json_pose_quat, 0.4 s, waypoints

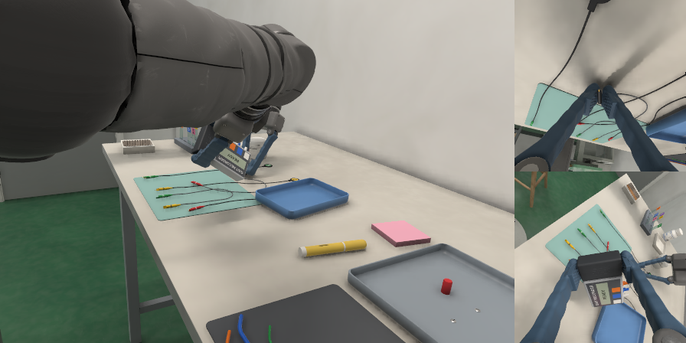R 455 40 159, -28 77 -58, 33 64 69, 59. L 575 305 20, -34 -29 -89, 65 -76 0, 4. Camera 411 -622 320, 19 93 -31, 98 -19 5
{"right": {"position": [0.455, 0.040, 0.159], "rotation": [0.202, -0.095, -0.883, -0.413], "gripper": 0.059}, "left": {"position": [0.575, 0.305, 0.020], "rotation": [0.080, 0.912, 0.339, -0.218], "gripper": 0.004}}

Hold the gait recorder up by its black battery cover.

{"right": {"gripper": 0.049}, "left": {"position": [0.575, 0.308, 0.022], "rotation": [0.119, 0.831, 0.505, -0.200], "gripper": 0.000}}
